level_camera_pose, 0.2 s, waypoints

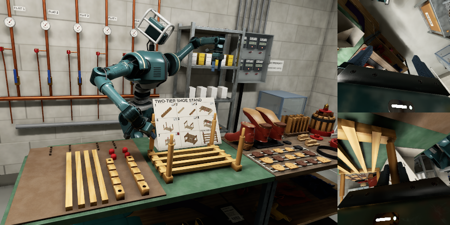R -58 460 1108, 43 71 56, -79 -1 61, 24. L 368 161 1764, 0 100 0, 53 0 85, 110. Base. Camera 578, 2 28 96, 100 -7 0
R486615527543571556421499561024 L592540691500600500553500585110 B500500500

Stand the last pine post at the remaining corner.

R486616527543571555421500562000
